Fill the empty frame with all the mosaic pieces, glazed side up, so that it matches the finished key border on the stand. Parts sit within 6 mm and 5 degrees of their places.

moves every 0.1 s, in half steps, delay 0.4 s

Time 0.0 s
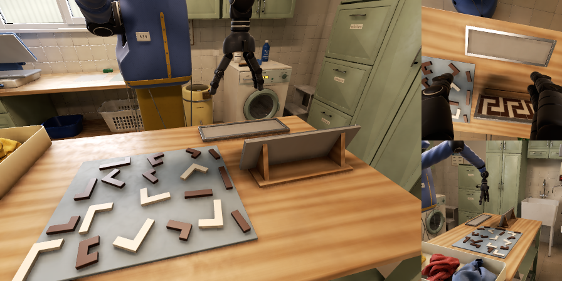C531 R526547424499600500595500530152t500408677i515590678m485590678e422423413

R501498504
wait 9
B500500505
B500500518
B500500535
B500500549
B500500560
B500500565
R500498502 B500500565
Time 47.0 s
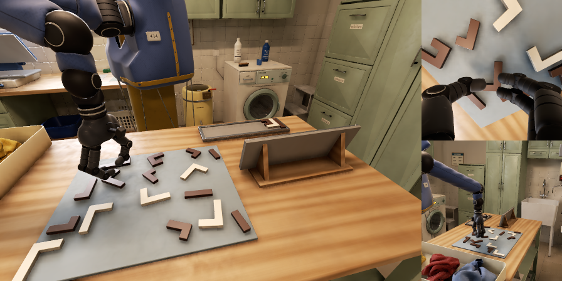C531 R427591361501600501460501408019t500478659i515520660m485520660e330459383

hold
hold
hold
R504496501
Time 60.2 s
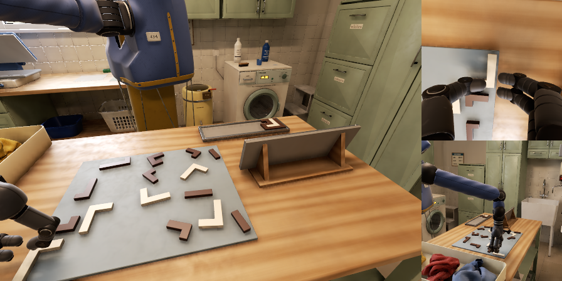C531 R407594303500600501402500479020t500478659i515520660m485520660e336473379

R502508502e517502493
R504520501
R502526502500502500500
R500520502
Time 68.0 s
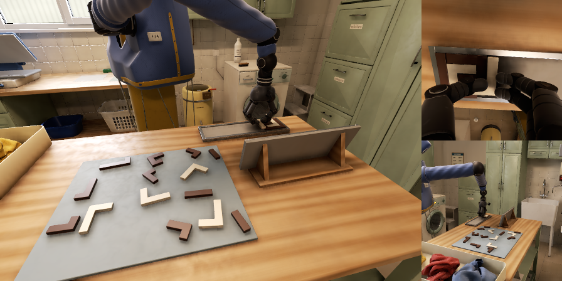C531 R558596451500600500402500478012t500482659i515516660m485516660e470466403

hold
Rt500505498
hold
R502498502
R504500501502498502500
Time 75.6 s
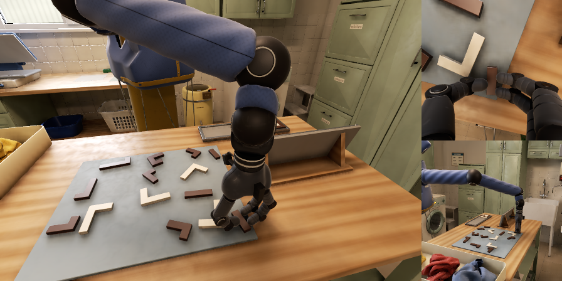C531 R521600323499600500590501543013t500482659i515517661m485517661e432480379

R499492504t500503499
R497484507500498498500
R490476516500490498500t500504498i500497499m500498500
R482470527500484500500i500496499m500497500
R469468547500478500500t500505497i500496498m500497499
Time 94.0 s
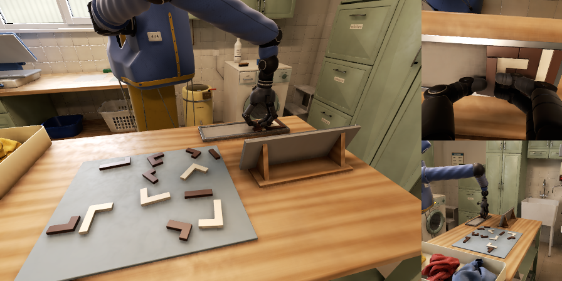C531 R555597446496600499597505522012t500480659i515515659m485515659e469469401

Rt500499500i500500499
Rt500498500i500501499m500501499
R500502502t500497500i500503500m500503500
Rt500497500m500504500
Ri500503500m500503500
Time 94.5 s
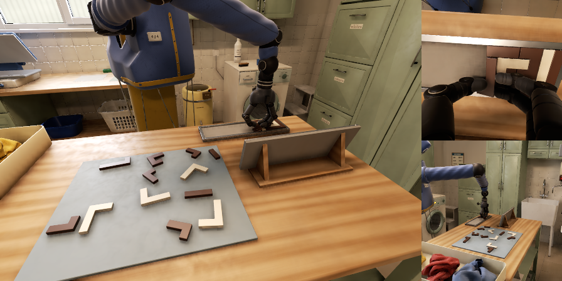C531 R555598446496600499597504522013t500480659i515515660m485515660e469469401

hold
Rt500501500i500502500m500501500
hold
Rm500501501
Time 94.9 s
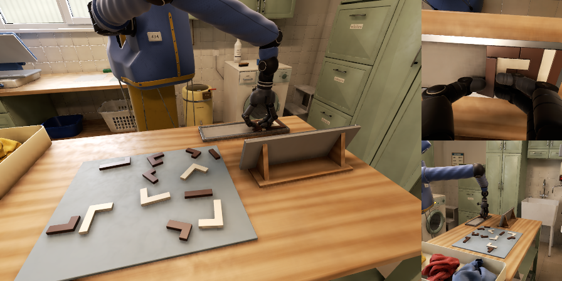C531 R555598446495600499597505522017t500478659i515517660m485517659e470469402

Rt500501499
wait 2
R498496502
R494492503
R494492501
R494496501
R494498501
hold
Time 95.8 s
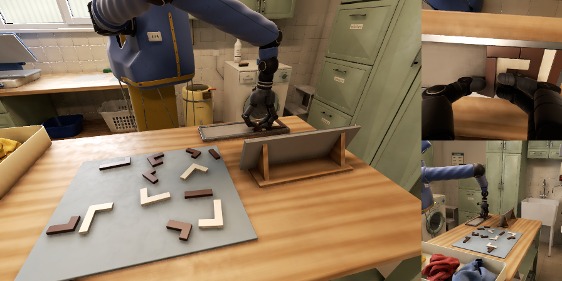C531 R555598446495600499597505522019t500478658i515520660m485519660e469469401

R496498503
hold
hold
R500496502
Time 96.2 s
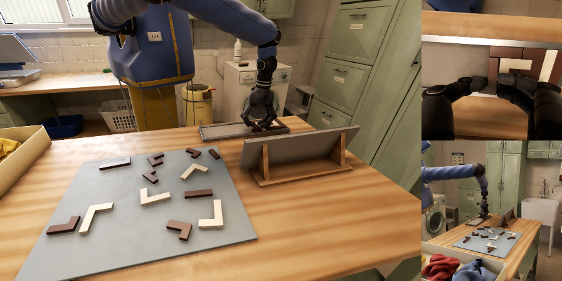C531 R554597445495600499597505522019t500478658i515520660m485520660e468469401

hold
R500498502
hold
R500498502501500492500
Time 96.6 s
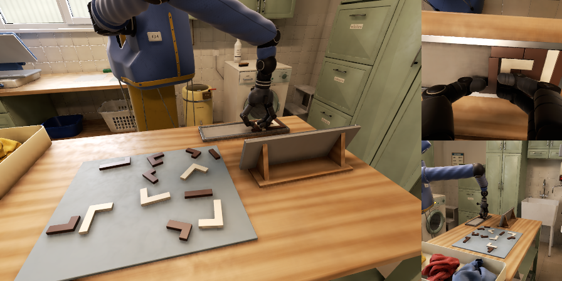C531 R553597445495600499597505522019t500478658i515520660m485520660e468469400

R500500502504500483500
R498500502505500479500e450510463
R498500502505500479500
R501502504503500481500
R503504506502500488500
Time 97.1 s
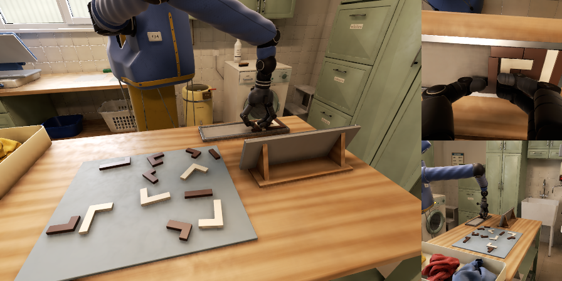C531 R553597445497600499598503522019t500478658i515520660m485520660e466469399

R505500503
R507498503
R507498503
R507498505
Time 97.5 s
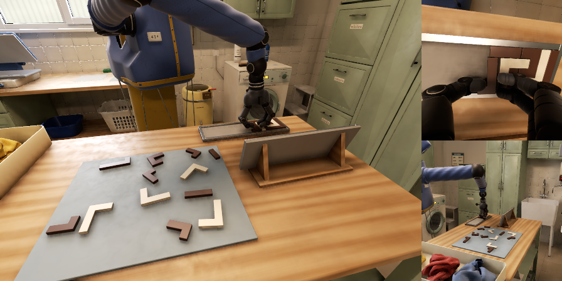C531 R553598445512599502597488522019t500478658i515520660m485520660e457471392

hold
R503498504
hold
hold
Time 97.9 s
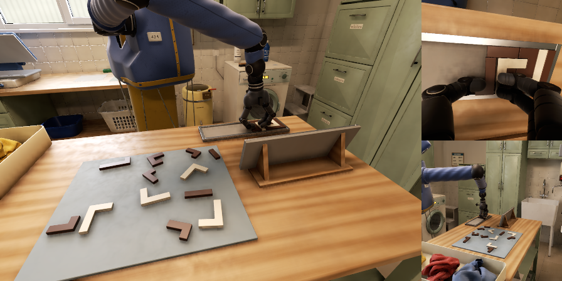C531 R555599446514599503597486522019t500478658i515520660m485520660e456472392

hold
R492486501
R479474497
R454468489
R430470478500502502500e436480467
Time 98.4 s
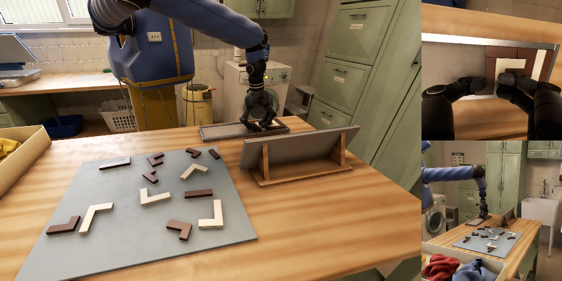C531 R555599446514599503597485522019t500478658i515520660m485520660e457472392

R409474463501504504500e419478462
R399478448501504504500e403478458
R397482437501504504500e395484459
R402486428499504506500e393488462
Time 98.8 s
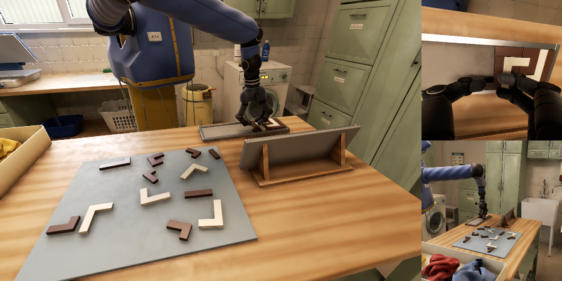C531 R548594444514599503597485522019t500478658i515520660m485520660e452470389

R409488417499504506500e398494469
R416490410499504506500e397490473
R423492404499504506500e406492480
R432494399499504506500e410496483
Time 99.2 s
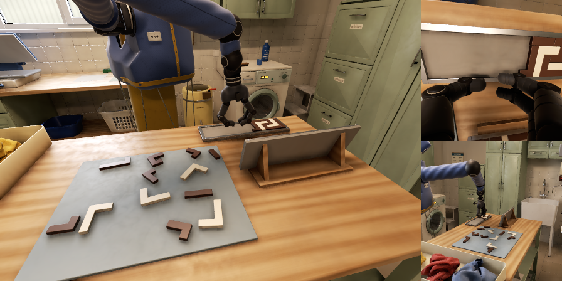C531 R527590432513599503597487519019t500478658i515520660m485520660e431465381

R441494394499504504500e419498488
R449496388499506504500e432498492
R459496387499506506500e446500494
R468498383499504506500e467502497
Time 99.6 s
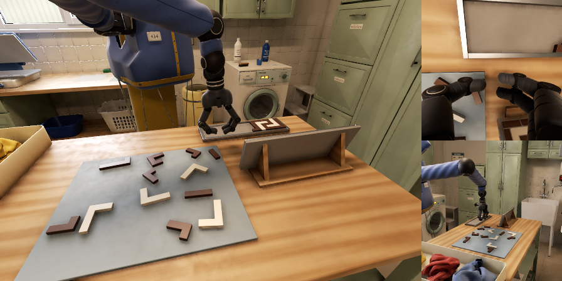C531 R509588411509600502598491516019t500478658i515520660m485520660e409462375

R478498378499504504500e482502499
R486498379497504505500
R496502379497504505500
R508502379497504505500e530512499
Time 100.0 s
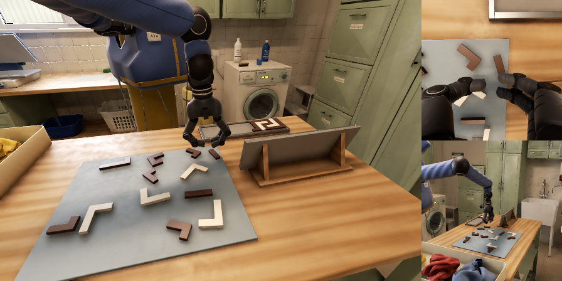C531 R498588387506600502599494512019t500478658i515520660m485520660e394462373

R518506380497506505500e551510502
R527508385497506505500e570512506
R534510402
R536510420496504503500
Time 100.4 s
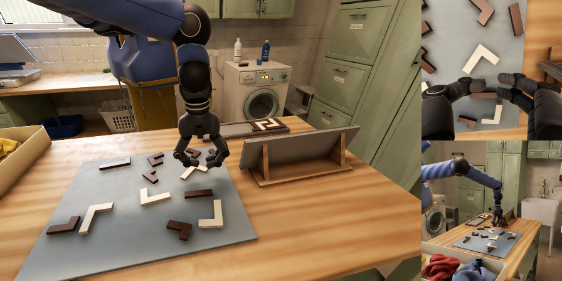C531 R496588360503600502599497509019t500478658i515520660m485520660e392462373

R532510443496504503500
R527512464
R517510481
R511508492496500501500
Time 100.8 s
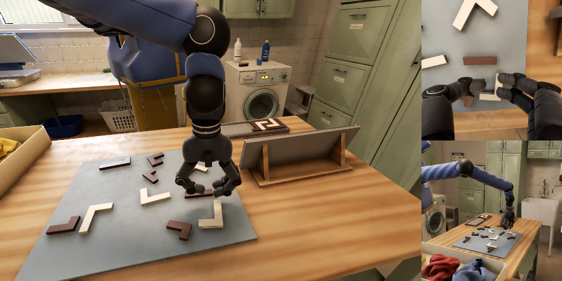C531 R502591336501600502600499506019t500478658i515520660m485520660e404464374

R506504499
hold
hold
hold
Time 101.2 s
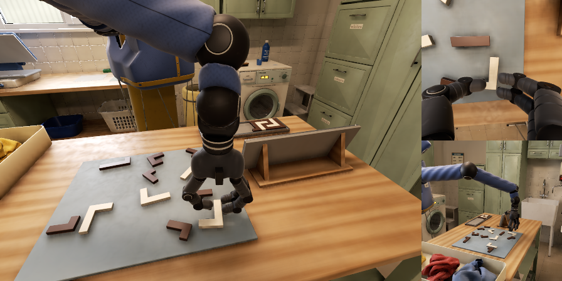C531 R506593327499600501600501505019t500478658i515520660m485520660e414468375

hold
hold
R501496504
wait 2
R500510502
R498522502500502500500
R499526504e512520500
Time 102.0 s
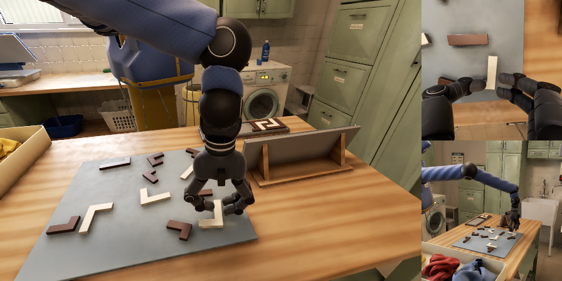C531 R507594327499600500600501505019t500478658i515520660m485520660e415469375

R500518502
R500510502
R500506502
hold
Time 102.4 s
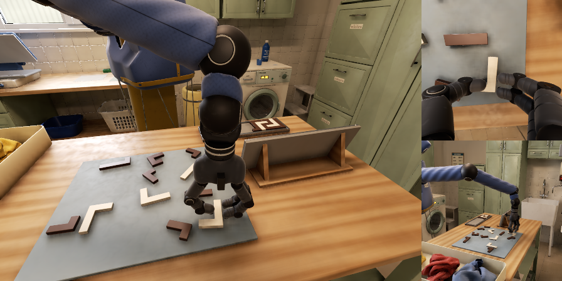C531 R507598327499600500600501504019t500478658i515520660m485520660e416471375

hold
Rt500504500i500496500m500496500
Rt500505500i500495500m500495500
hold
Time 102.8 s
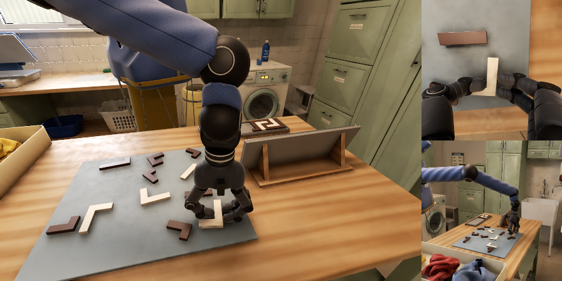C531 R507601327499600500600501504019t500478658i515520660m485520660e417472375

Rt500499500i500495500m500499500
Rt500501499i500499499m500499499
Rt500502498i500499499m500498499
Rm500498499
Rt500503498i500498499m500497499
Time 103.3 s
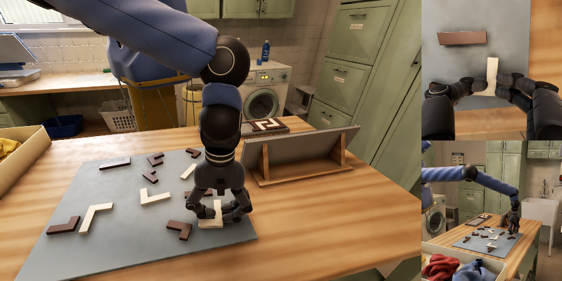C531 R507601327499600500600501504013t500481659i515517660m485517660e417472375

Rt500503499
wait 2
R499492504
R495484509
R489474518500498500500t500504498i500497499
R482468531
R474466553500496500500t500505498m500496499
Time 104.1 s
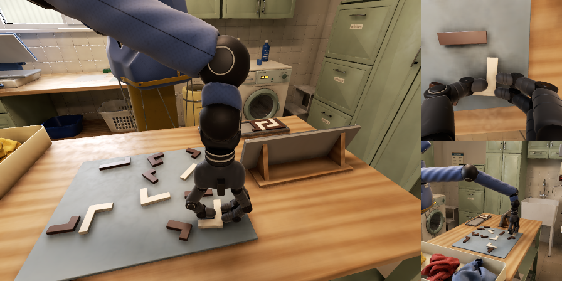C531 R507601327499600500600501504012t500481658i515516660m485516660e417472375

R467468574500496500500e446476494
R468468598500496500500e447474496
R474472619500496500500t500506497i500496499m500495498e453480497
R484478632502496502500e467486499
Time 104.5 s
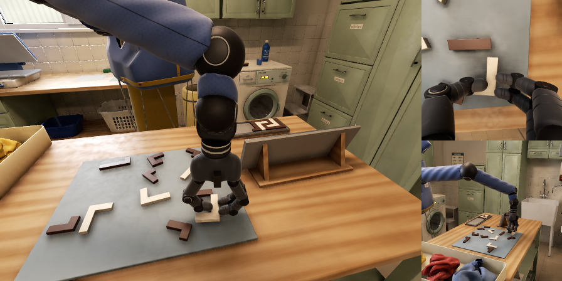C531 R505597331499600500600501505012t500481659i515516660m485516660e412469374

R494484634502494502500e486492500
R510486632e506496501
R520488632502496502500e523498503
R530492633502496502500e539500504
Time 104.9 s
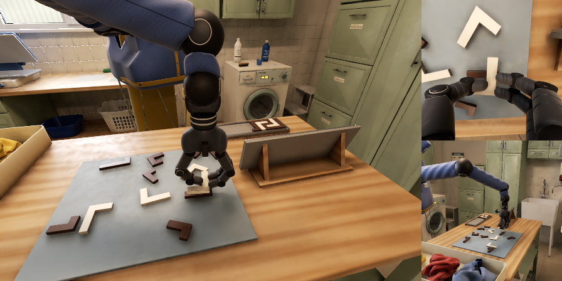C531 R498591350500600499600500508012t500481659i515516660m485516661e399463373

R540494630502494500500e556502508
R547494626e566502510
R555496623502496502500e577506513
R562498618502494502500e590508519
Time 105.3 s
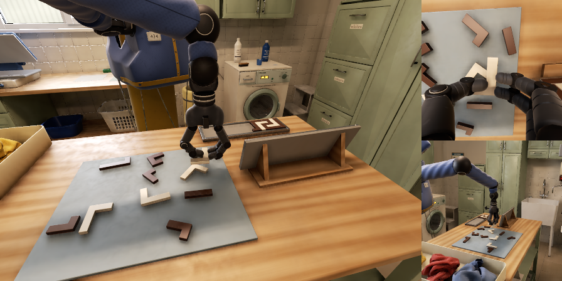C531 R498588378499600499599501511012t500482659i515516661m485516661e399460374

R568500615e599508526
R576500612502496500500e600510529
R581502607e602512535
R588504602500496498500e608516542
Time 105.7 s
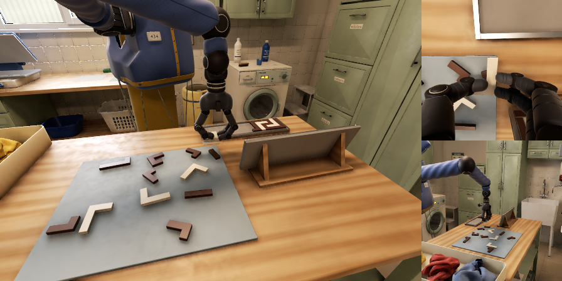C531 R508587405499600499599501514012t500482659i515516661m485516661e413460376

R591506593500494498500e606518547
R583510579500494500500e594522545
R574510562502496500500e577520541
R557514544e557520532
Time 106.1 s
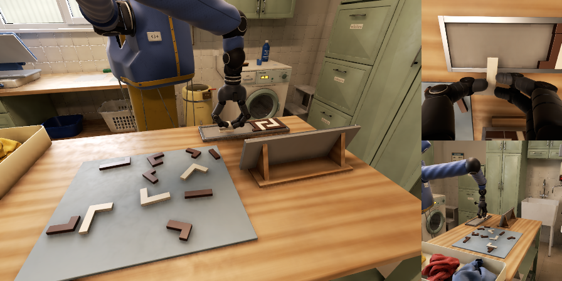C531 R524588429499600500598501517012t500482659i515516661m485516661e436461383

R541514528500498498500
R525512516
R511510508
R503504504
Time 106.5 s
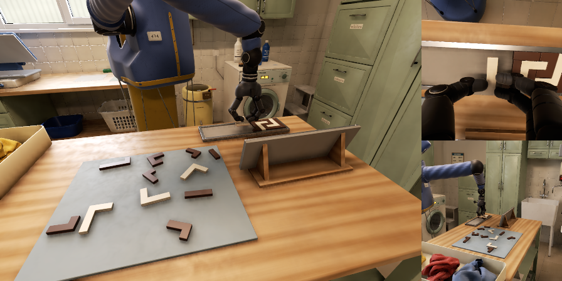C531 R542591446498600500598502521012t500482659i515516661m485516661e457464394

R500500502
hold
hold
R500504502
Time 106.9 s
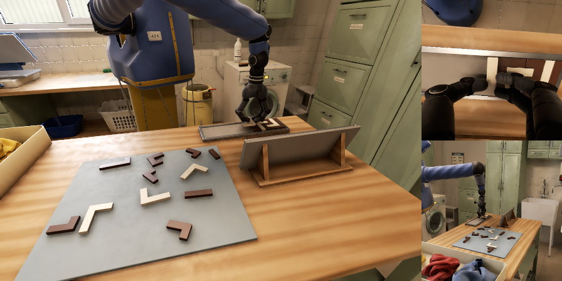C531 R548594450499600500598501522012t500482659i515516661m485516661e463466397

R500510502498498500500
R500510502
R500508502
R502506502
R504504501
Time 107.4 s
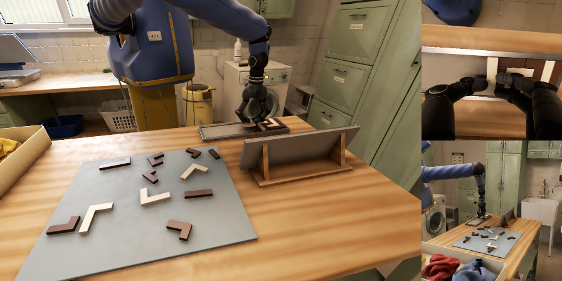C531 R548594450499600500598501522012t500482659i515516661m485516661e463467397

R502504502
R500504502
R500502502
hold
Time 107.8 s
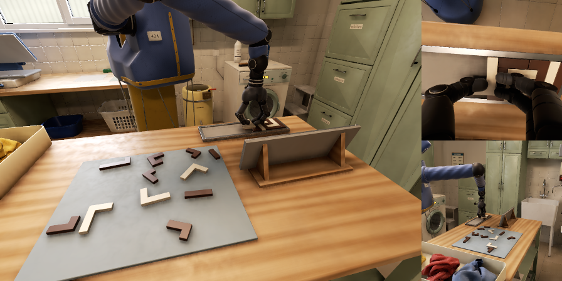C531 R548597449499600499597501523012t500482659i515516661m485516661e464469397

hold
hold
hold
hold
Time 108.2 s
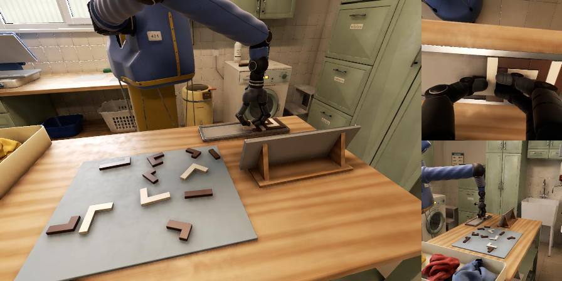C531 R549598449499600499597501523012t500482659i515516661m485516661e464469398

R498498502
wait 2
R501498504
hold
Rt500503498i500498499m500497499
R500498502t500499500i500499500m500499500
Rt500498500i500502500m500502500
Rt500497500i500503500m500503500
Rt500497500i500505500m500505500
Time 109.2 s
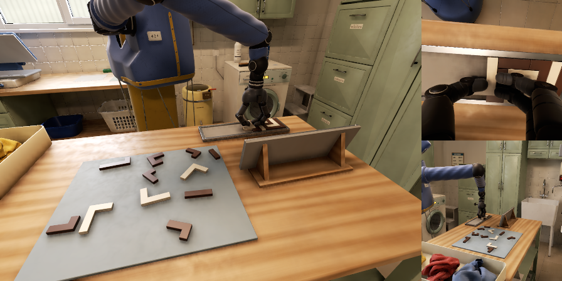C531 R549598449499600499597501523012t500482659i515516661m485516661e464470397

hold
hold
Rm500501499
hold
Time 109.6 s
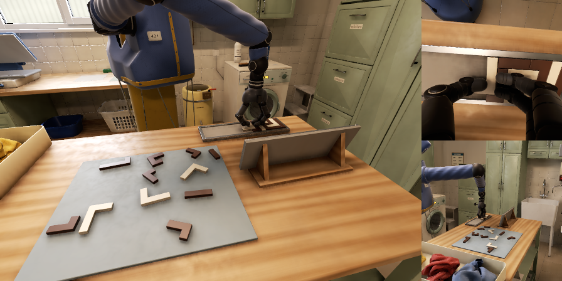C531 R549598449499600499597501523014t500480659i515517661m485517661e464470397

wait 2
R493484497
R486472488500502500500
R467468471500508500500e460478478
R446470451500516500500e438480465
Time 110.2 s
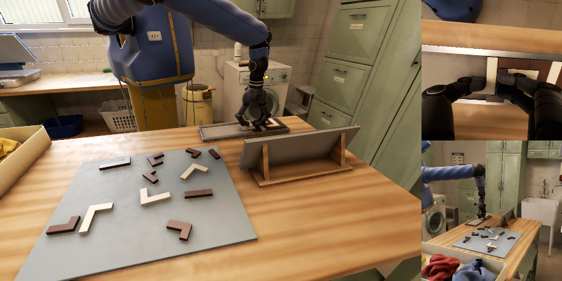C531 R549598449499600499597501523020t500478659i515521661m485520660e464470397

R427474432500524500500e416488452
R415480422500528500500e401496446
R411486416500530502500e393496447
R408488415500532502500e392500454
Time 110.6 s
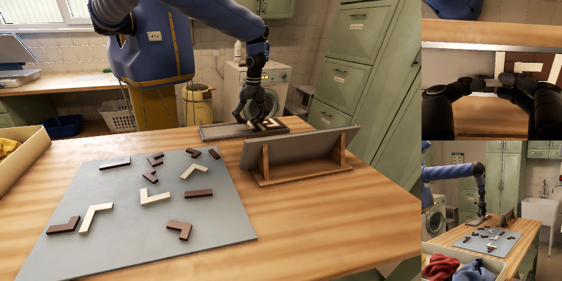C531 R543593444499600499598501519020t500478659i515521661m485520660e460466395

R409488417500532502500e389500458
R409490417500530500500e387500464
R408494415498530500500e386502469
R409496417498530502500e391508474
